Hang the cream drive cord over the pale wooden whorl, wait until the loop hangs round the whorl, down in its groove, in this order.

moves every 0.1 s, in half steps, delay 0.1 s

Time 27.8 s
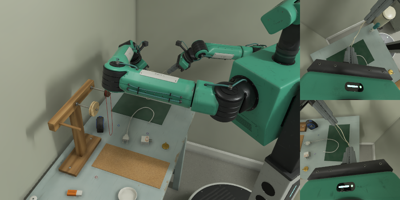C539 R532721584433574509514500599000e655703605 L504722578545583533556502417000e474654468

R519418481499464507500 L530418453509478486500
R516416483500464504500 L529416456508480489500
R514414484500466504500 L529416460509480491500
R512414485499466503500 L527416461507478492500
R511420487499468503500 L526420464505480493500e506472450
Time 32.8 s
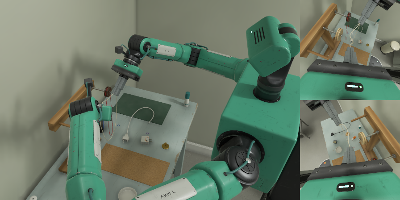C539 R473678473460568439417500555000e558682559 L462678447506569573600500491000e481640315

hold
hold
hold
hold
hold
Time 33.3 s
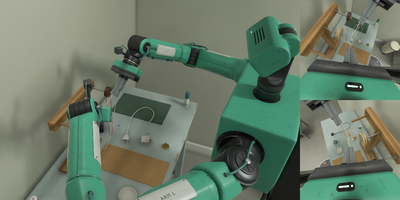C539 R472678472460568439417500555000e558682559 L462678445506568573600500491000e481640315

hold
hold
hold
hold
hold
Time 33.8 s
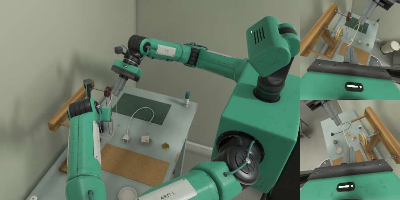C539 R472678472460568439417500555000e558682559 L462678445507568573600500491000e481640315

hold
hold
hold
hold
hold
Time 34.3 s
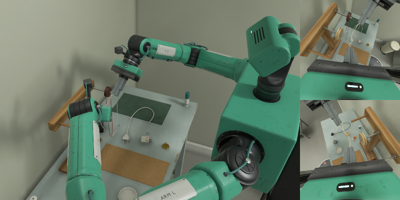C539 R472678472460568439417500555000e558682559 L462678446507568573600500491000e481640315

hold
hold
hold
hold
hold
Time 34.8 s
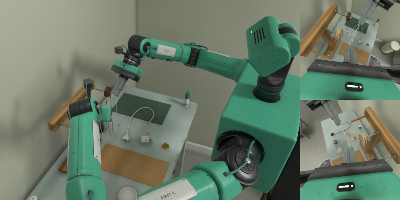C539 R472678472460568439417500555000e558682559 L462678446507568573600500491000e481640315

hold
hold
hold
hold
hold
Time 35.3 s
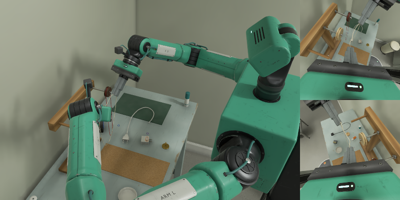C539 R472678472460568439417500555000e558682559 L462678446507568573600500491000e481640315

hold
R498498505 L496498505
R491500514502500499500 L487498509498500501500
R481500523504500498500 L475498517496500500500
R472502533505500497500 L466500522494502501500
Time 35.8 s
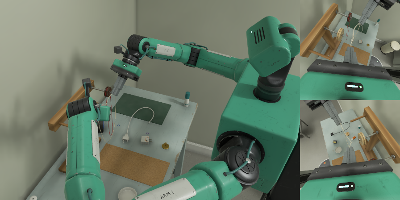C539 R471678473460569439417500555000e558682559 L460678446506569572600500491000e481640316

R469504536508502494500 L462502522489502501500
R471508531512502492500 L462504517485500501500
R476512524517500489500 L466508508481500503500
R479514520520500487500 L471514501477500503500
R482516514519500488500 L479518498479500502500
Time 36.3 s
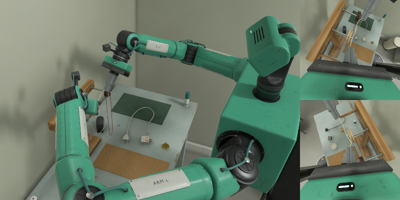C539 R462680482465577446417500555000e553677557 L449680451507577564599500490000e475637327

R488518506516500492500 L484518499481500503500e490484532
R493516504511500495500 L490514498488500504500e493486526
R497508504505502497500 L496508500495500503500
R502502504 L500504500496500502500
R503500501502500499500
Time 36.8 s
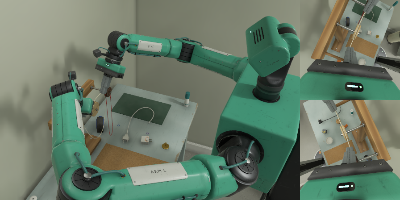C539 R458685484471585456417500556000e548672553 L444685451505585552599500490000e473633333

hold
hold
hold
hold
R504496500
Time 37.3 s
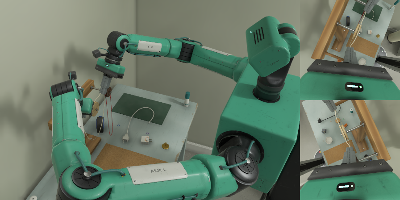C539 R458685484471586457417500556000e548672553 L444685451505586551599501490000e473633334

hold
hold
hold
hold
hold
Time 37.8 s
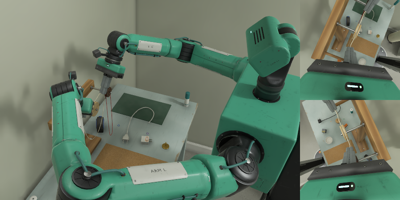C539 R458685484471586457417500556000e548672553 L444685451505586551599501490000e473633334

hold
hold
hold
hold
hold
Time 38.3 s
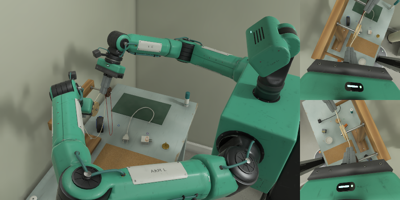C539 R458685484471586457417500556000e548672553 L444685451505586551599501490000e473633334

hold
hold
hold
hold
hold
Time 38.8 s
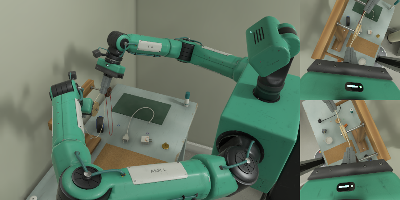C539 R458685484471586457417500556000e548672553 L444685451505586551599501490000e473633334

hold
hold
hold
hold
hold
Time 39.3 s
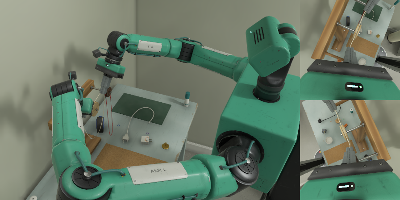C539 R458685484471586457417500556000e548672553 L444685451505586551599501490000e473633334

hold
hold
hold
hold
hold
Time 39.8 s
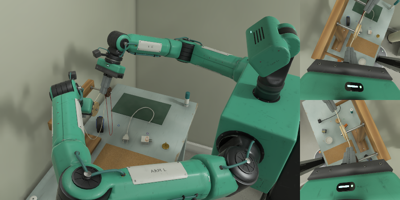C539 R458685484471586457417500556000e548672553 L444685451505586551599501490000e473633334

hold
hold
hold
hold
hold
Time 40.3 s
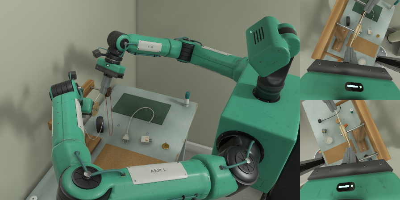C539 R458685484471586457417500556000e548672553 L444685451505586551599501490000e473633334

hold
hold
hold
hold
hold
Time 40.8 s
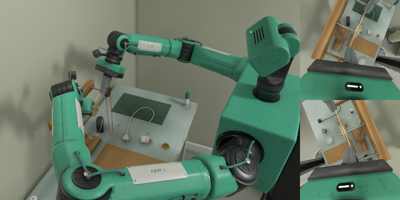C539 R458685484471586457417500556000e548672553 L444685451505586551599501490000e473633334

hold
hold
hold
hold
hold
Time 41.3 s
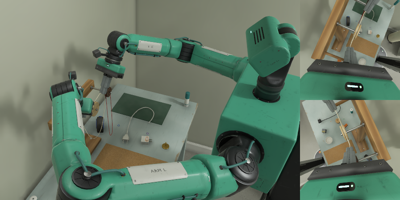C539 R458685484471586457417500556000e548672553 L444685451505586551599501490000e473633334

hold
hold
hold
hold
hold
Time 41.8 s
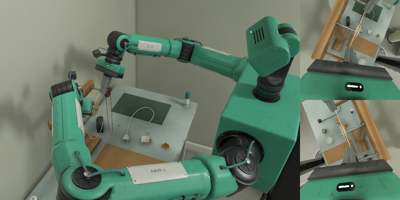C539 R458685484471586457417500556000e548672553 L444685451505586551599501490000e473633334

hold
hold
hold
hold
hold
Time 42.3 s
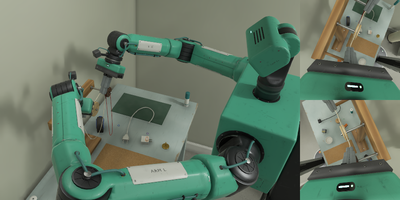C539 R458685484471586457417500556000e548672553 L444685451505586551599501490000e473633334

hold
hold
hold
hold
hold
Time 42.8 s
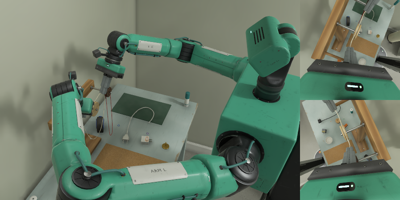C539 R458685484471586457417500556000e548672553 L444685451505586551599501490000e473633334

hold
hold
hold
R502500499 L504500500
R502502499 L504502500
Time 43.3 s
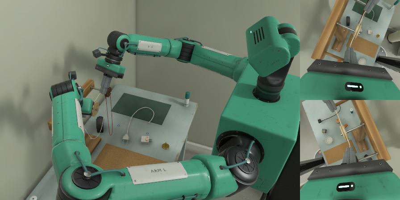C539 R458685484471586457417500556000e548672553 L444685451505586551599501490000e473633334

R504506500 L504506500
R504508500 L504508500
R503512501 L504514500
R502518499 L503518501
R503522496 L505524504
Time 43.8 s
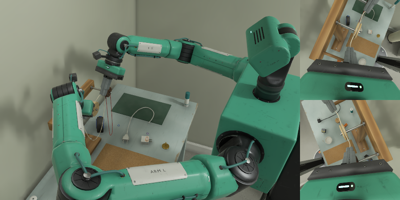C539 R458687483471586457417500556000e548673553 L445688450505586551599500490000e473634334

R502524495 L505528506
R501526493 L507530510499500498500
R499526489 L507528514
R499520489 L507524514
R500514491 L506518512
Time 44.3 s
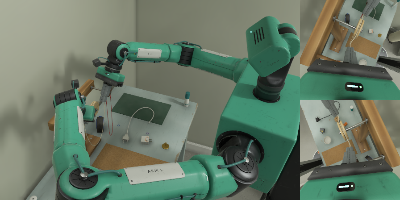C539 R458694481471586457417500556000e548677552 L445696453506586551599500489000e471636336

R502506495 L506506508
hold
R503498501
hold
L503498501
hold
